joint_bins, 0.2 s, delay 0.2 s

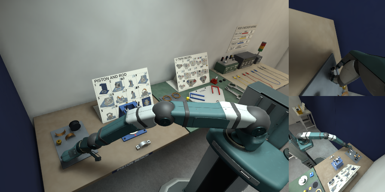R joints 34 85 48 -3 -50, 694 -453 24, 4 -58 -81, 100 6 0, 7, tips 15 31 124, 15 62 125, 6 44 68. Torso joints 796. Base. Camera 690 140 856, -47 -64 -61, -85 52 10

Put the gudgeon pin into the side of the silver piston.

130 104 163 124 121 0 127 127 128 127 128 129 128 128 127 128 128 128 128
